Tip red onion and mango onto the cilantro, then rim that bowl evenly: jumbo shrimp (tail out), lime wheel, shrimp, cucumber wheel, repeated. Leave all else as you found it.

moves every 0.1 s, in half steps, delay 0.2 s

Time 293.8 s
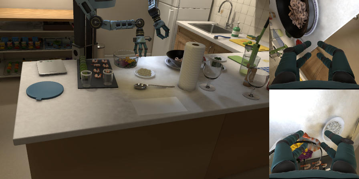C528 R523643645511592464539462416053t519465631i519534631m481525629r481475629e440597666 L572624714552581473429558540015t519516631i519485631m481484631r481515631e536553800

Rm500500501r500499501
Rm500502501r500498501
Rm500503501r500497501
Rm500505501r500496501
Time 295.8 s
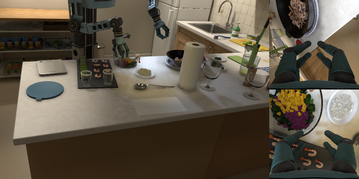C528 R484640618521598502565488425053t519465631i519534631m481535631r481465631e406604649 L572624714552581473430558540015t519516631i519485631m481484631r481515631e536553800

R426540437523478503500
R458532463516486504500
R478520482508492502500
hold
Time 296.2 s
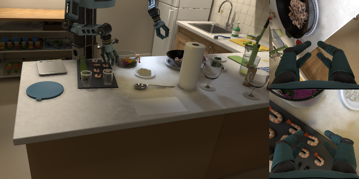C528 R471646606518597519575499434053t519465631i519534631m481535631r481465631e400600642 L572624713552581473430558540015t519516631i519485631m481484631r481515631e536553800

R496502500
hold
hold
hold
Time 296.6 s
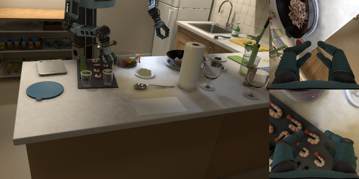C528 R470647605517596520576500435053t519465631i519534631m481535631r481465631e400600642 L572624714552581473430558540015t519516631i519485631m481484631r481515631e536553800

hold
hold
hold
R498498504
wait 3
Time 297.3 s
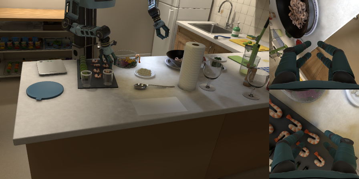C528 R470647605517596520576500435053t519465631i519534631m481535631r481465631e400600642 L572624714552581473430558540015t519516631i519485631m481484631r481515631e536553800

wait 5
R499518502500502500500
R499536502499504502500
R498552504
R498554504499504502500
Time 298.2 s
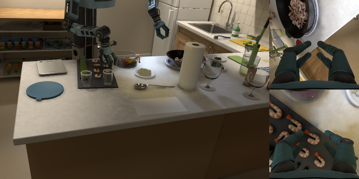C528 R470650605517596520575500434053t519465631i519535631m481535631r481465631e400600642 L572624714552581473430558540015t519516631i519485631m481484631r481515631e536553800

R496544503
R497532501
hold
R497508501
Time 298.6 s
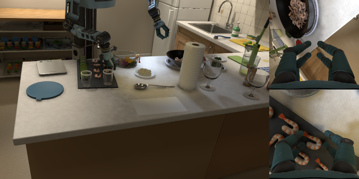C528 R470658606517597519574500433053t519465631i519534631m481535631r481465631e401601644 L572624714552581473430558540015t519516631i519485631m481484631r481515631e536553800

hold
hold
Rt500506500i500494501m500494501r500506501
R497508501t500512500i500488501m500488501r500512501
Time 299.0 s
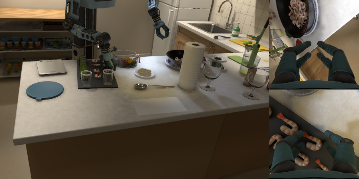C528 R470658606517597519574500433053t519465631i519534631m481535631r481465631e401601643 L572624714552581473430558540015t519516631i519485631m481484631r481515631e536553800

Rt500512500i500488500r500512500
Rt500506500i500494500m500488500
Rt500503499i500496499m500494499r500511499
Rt500501500m500494500r500506500
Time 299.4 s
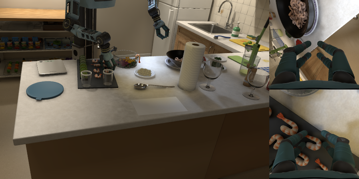C528 R470657605517597518574500433031t519477631i519524631m481531632r481470632e401601643 L572624714552581473430558540015t519516631i519485631m481484631r481515631e536553800

Rm500494499r500506500
hold
hold
Rr500506500
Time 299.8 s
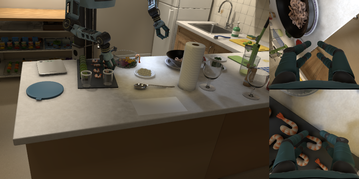C528 R470658606517597518574500433028t519478631i519522631m481530631r481472631e401601643 L572624714552581473430558540015t519516631i519485631m481484631r481515631e536553800

R497508501t500503499i500497499m500495499r500505499
R497500501t500504499i500495499m500494499r500506499
R497486501
R500462504499498497500m500494499r500506499
R505438512496496498500t500501500r500506499
R524420537490492497500t500496501i500504501m500492500r500505500
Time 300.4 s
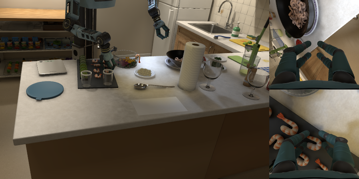C528 R470657606517597519574500433020t519481630i519518630m481529631r481473631e401601643 L572624714552581473429558540015t519516631i519485631m481484631r481515631e536553800

R546412561484488496500m500491500r500506500
R566418587480486495500m500490500r500507500
R580430600479484492500t500499500m500490499r500508499
R586444610479484492500m500489498r500510498
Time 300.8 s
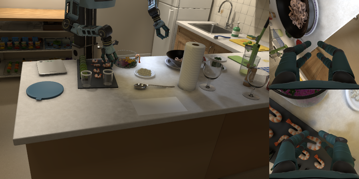C528 R475644612517598513577495437026t519478631i519520631m481527632r481473632e401602645 L572624714552581473430558540015t519516631i519485631m481484631r481515631e536553800

R589452613479484492500m500489498
R588460615481484493500m500488497r500511497
R588464615480484490500m500488497r500512497
R590470616480484490500m500487497r500513497
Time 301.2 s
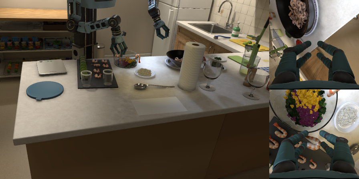C528 R489635629520598502582484445027t519478631i519521631m481526632r481473632e409603649 L572624714552581473429558540015t519516631i519485631m481484631r481515631e536553800

R591474614480484490500m500486496r500514497
R590480616480484490500r500514496
R585484612479484488500m500485495r500515496
R571492595481484488500r500516496
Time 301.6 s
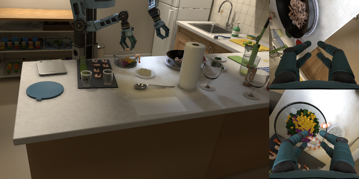C528 R505630649525597493586475456027t519478631i519521631m481526632r481474632e421603655 L572624714552581473430558540015t519516631i519485631m481484631r481515631e536553800

R553498573484486488500m500484495r500516495
R533502546489490490500r500517495
R515502523494494495500m500483495r500518495
hold
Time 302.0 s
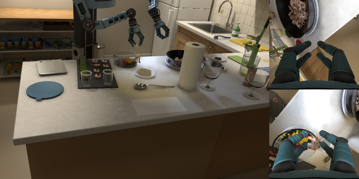C528 R518628664532594485587465466027t519478631i519521631m481525632r481474632e429602660 L572624714552581473429558540015t519516631i519485631m481484631r481515631e536553800

Rm500482494r500519494
hold
Rm500481494r500520494
hold
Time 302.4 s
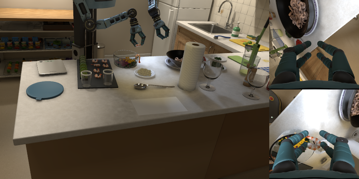C528 R519629666533593484587463469027t519478631i519521631m481525632r481475632e429602661 L572624714552581473429558540015t519516631i519485631m481484631r481515631e536553800

Rm500480493r500521493
hold
Rm500479493r500522493
R496498498
Rm500478492r500523492
R496498498
Rr500524492
Rm500477492
Rr500525491
Rm500476491
R494510499r500526491
R492528498498500499500m500475491
R491542496r500527490
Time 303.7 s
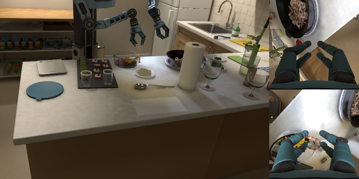C528 R519629666533593484587463469027t519478631i519521631m481525632r481475632e429602661 L572624714552581473430558540015t519516631i519485631m481484631r481515631e536553800

R489546495m500474490
R489544495
R490542497r500527490
R493536496m500473489r500528489
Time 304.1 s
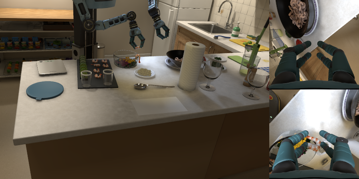C528 R518635665533593483587463469027t519478631i519521631m481525632r481476632e426603661 L572624714552581473430558540015t519516631i519485631m481484631r481515631e536553800

R493534496
R493526496m500472489r500528489
hold
Rr500529488
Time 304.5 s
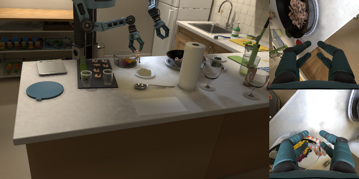C528 R517642664533593483587463469027t519478631i519521631m481524631r481476631e424604661 L572624714552581473429558540015t519516631i519485631m481484631r481515631e536553800

Rm500471488
R497500501
Rr500529488
Rt500494500i500507500m500476490r500523490
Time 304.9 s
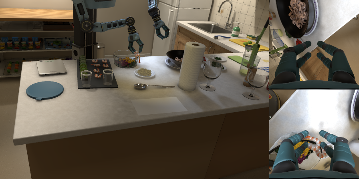C528 R517643664533593483587463469027t519478631i519521631m481524631r481477631e424604661 L572624714552581473430558540015t519516631i519485631m481484631r481515631e536553800

Rt500487500i500514500m500484493r500515493
Rm500486493r500513494
Ri500508500m500488494r500511495
Rm500489495r500510496
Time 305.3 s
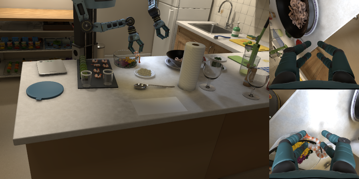C528 R517643664533593483587463469048t519468631i519532631m481525630r481476630e424604661 L572624714552581473430558540015t519516631i519485631m481484631r481515631e536553800

Rm500491497r500508497
Rm500493498r500506498
Rm500495498r500505498
Rm500497499r500503499
Rm500499500r500502500
Rm500500501r500500501
Rm500502501r500498501
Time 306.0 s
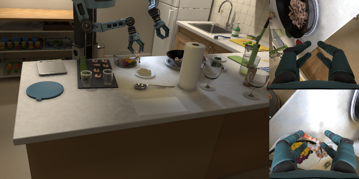C528 R517643664533593483587463469053t519465631i519535631m481526629r481474629e424604661 L572624714552581473430558540015t519516631i519485631m481484631r481515631e536553800

Rm500503501r500497500
Rm500505501r500496500
Rm500507501r500494501
Rm500506501r500494501
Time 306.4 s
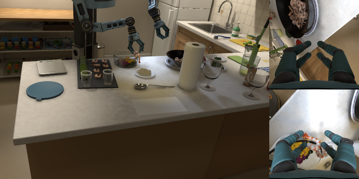C528 R517643664533593483587463469053t519465631i519535631m481529630r481471630e424604661 L572624714552581473430558540015t519516631i519485631m481484631r481515631e536553800

R496496500
R490482502
R480462504
R458442490507508504500m500501500
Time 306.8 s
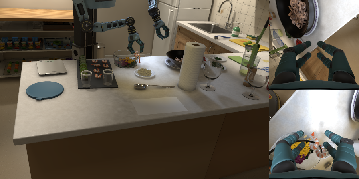C528 R517642664534593483587463469053t519465631i519535631m481534631r481466631e423604661 L572624714552581473429558540015t519516631i519485631m481484631r481515631e536553800

R432436471514516507500
R406448442523524512500
R388470420528528512500
R378492404530530512500
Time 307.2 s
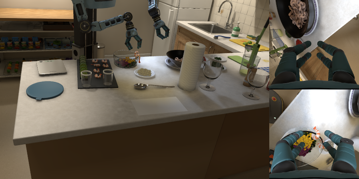C528 R508633661530594487586467461053t519465631i519535631m481535631r481465631e419605659 L572624714552581473429558540015t519516631i519485631m481484631r481515631e536553800

R374506398530530512500
R377518397528528512500
R380530396529528510500
R385544398530528508500
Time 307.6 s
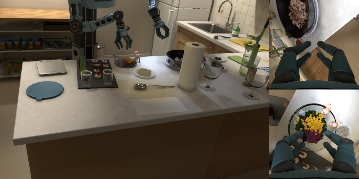C528 R488633645523597499579481442053t519465631i519535631m481535631r481465631e404606655 L572624714552581473430558540015t519516631i519485631m481484631r481515631e536553800

R391556404529528505500
R415562424524526505500
R441562448518520504500
R467546472512512504500
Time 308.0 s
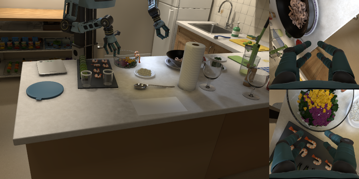C528 R470641629521597512570494428053t519465631i519535631m481535631r481465631e391605654 L572624714552581473430558540015t519516631i519485631m481484631r481515631e536553800

R484528488506508501500
R493510496
hold
hold
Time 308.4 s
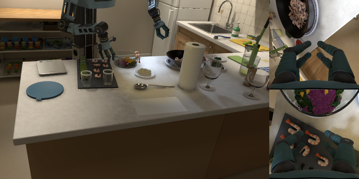C528 R466647626520596517565500424053t519465631i519535631m481535631r481465631e389605655 L572624714552581473430558540015t519516631i519485631m481484631r481515631e536553800

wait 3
R499500502
hold
hold
R498518499
R497536496501502503500
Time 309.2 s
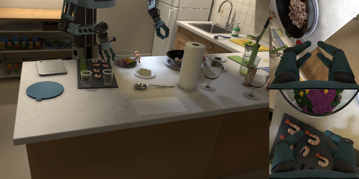C528 R466647626520596517565499424053t519465631i519535631m481535631r481465631e389605655 L572624714552581473430558540015t519516631i519485631m481484631r481515631e536553800

R497552496
R498552499
R499544502500502500500
R499532502
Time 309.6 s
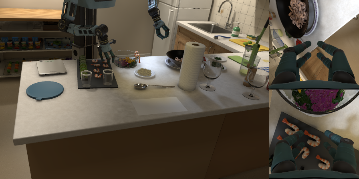C528 R466653625519597517564501423053t519465631i519535631m481535631r481465631e390606655 L572624714552581473430558540015t519516631i519485631m481484631r481515631e536553800

R497518501
hold
hold
hold
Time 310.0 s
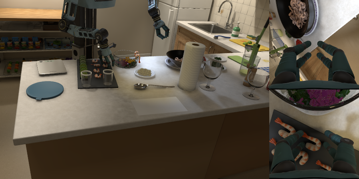C528 R466658625520597516564500423053t519465631i519535631m481535631r481466631e390606656 L572624714552581473430558540015t519516631i519485631m481484631r481515631e536553800

Rt500506500i500494500m500494500r500506500
Rt500512500i500488500m500488500r500512500
Rt500512500i500488500
Rt500505500i500495500r500512500
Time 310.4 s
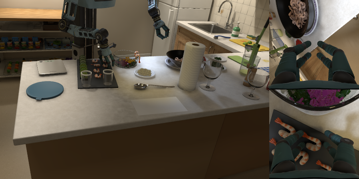C528 R466658625519597516564500423048t519468631i519532631m481535631r481466631e390606656 L572624714552581473430558540015t519516631i519485631m481484631r481515631e536553800

Rt500501500i500498500m500498500r500502500
Rt500504499i500495499m500494499r500506499
hold
hold
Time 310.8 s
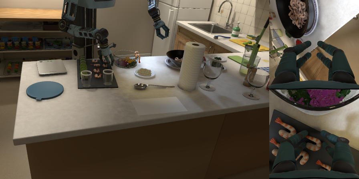C528 R466658625519597516564500423030t519477631i519523631m481530631r481470631e390606656 L572624714552581473430558540015t519516631i519485631m481484631r481515631e536553800

Ri500497499r500507499
Rt500501500m500494500
hold
Rt500501500i500499500r500506500
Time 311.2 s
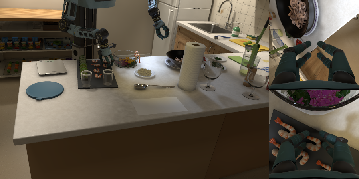C528 R466658625519597516564500423022t519481630i519519630m481530630r481471630e390606656 L572624714552581473430558540015t519516631i519485631m481484631r481515631e536553800

Rt500501500i500499500m500494500
Ri500499500
R496506500t500501500i500499500m500493499
R496498500i500499500r500506499
R497484501
R499460502498494499500i500499500
R503432508496488498500t500496501i500505502m500493501r500506501
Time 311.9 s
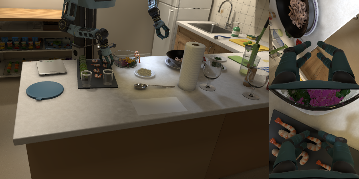C528 R466658625519597516564500423019t519482630i519517630m481529631r481473631e390606656 L572624714552581473429558540015t519516631i519485631m481484631r481515631e536553800

R515406528490472497500m500492501r500507501
R530392553484456496500i500504501m500491500r500508500
R549394578479442494500i500502500m500490499r500509499
R561408597477434493500t500499500m500489498
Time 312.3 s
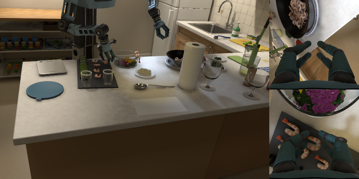C528 R468646627519597515571497429025t519479631i519521631m481527632r481473632e390605653 L572624714552581473430558540015t519516631i519485631m481484631r481515631e536553800

R572426612477428488500m500488498r500510498
R576440620478426487500r500511498
R578454626478424482500m500488497r500512497
R579466629479424479500m500487496r500513497
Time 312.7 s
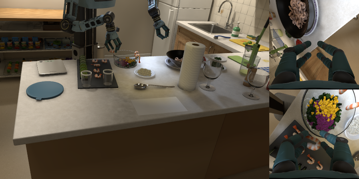C528 R478631643519598508591485461028t519478631i519522631m481526633r481473632e398604650 L572624714552581473430558540015t519516631i519485631m481484631r481515631e536553800

R579480629481420475500m500486496r500514496
R576494622484420474500m500486496
R560510599488428474500m500485496r500515496
R543520571493440479500m500485495r500515495
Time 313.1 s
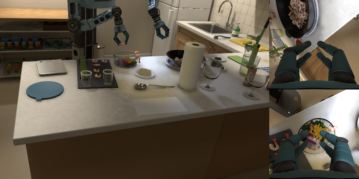C528 R492626664527596506596473506028t519478631i519522631m481526632r481474632e409604650 L572624714552581473430558540015t519516631i519485631m481484631r481515631e536553800

R522520540496460485500m500484495r500516495
R510514521498476490500m500484494r500517495
Rm500483494r500517495
Rm500482494
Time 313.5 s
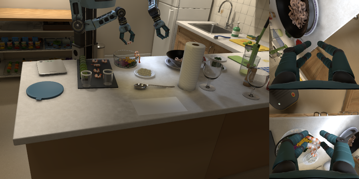C528 R500629676535593511585464538028t519478631i519522631m481526632r481475632e411604650 L572624714552581473429558540015t519516631i519485631m481484631r481515631e536553800

Rr500518494
Rm500481494r500519494
hold
Rm500480493r500519494
R496510498r500520493
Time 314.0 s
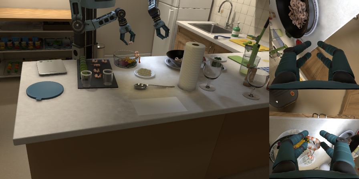C528 R500629676536593512584462540028t519478631i519522631m481525632r481475632e411604650 L572624714552581473429558540015t519516631i519485631m481484631r481515631e536553800

R496526496m500479493
R496540494r500521493
R495546491m500478493r500521493
R495544491m500477492r500522493
R495540491
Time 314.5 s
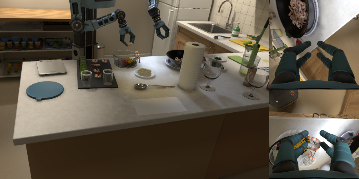C528 R500634676536593512584463540028t519478631i519522631m481525631r481475631e409604650 L572624714552581473429558540015t519516631i519485631m481484631r481515631e536553800

R495536493m500501500r500500501
R496532494r500493503
R496524496m500508503r500491503
R496514498m500511504r500489503
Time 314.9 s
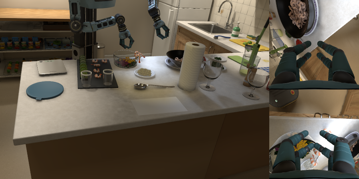C528 R500641674536593512584462540028t519478631i519522631m481509627r481491627e407604651 L572624714552581473430558540015t519516631i519485631m481484631r481515631e536553800

Rr500489504
R498508499502500501500r500487504
Rr500485505
Rr500483505
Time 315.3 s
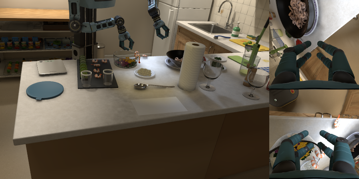C528 R500642674536592511583462540028t519478631i519522631m481520631r481492626e406604650 L572624714552581473430558540015t519516631i519485631m481484631r481515631e536553800

Rm500501500r500480506
Rr500478506
Rr500475507
Rr500473507
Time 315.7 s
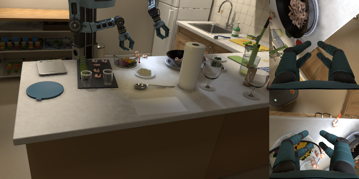C528 R500642674536592512583462540028t519478631i519522631m481522631r481491626e406604650 L572624714552581473430558540015t519516631i519485631m481484631r481515631e536553800

Rr500471507
Rt500490500i500510500m500510500r500454504
Rt500487500i500513500m500513500r500446502
Rr500442500
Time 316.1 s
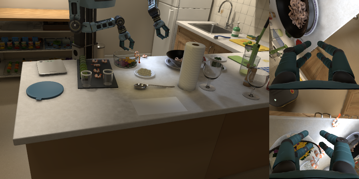C528 R500642674537592512583462540028t519478631i519522631m481522631r481489626e406604650 L572624714552581473430558540015t519516631i519485631m481484631r481515631e536553800

Rr500441497
Rr500441495
Rr500442494
Rr500443493
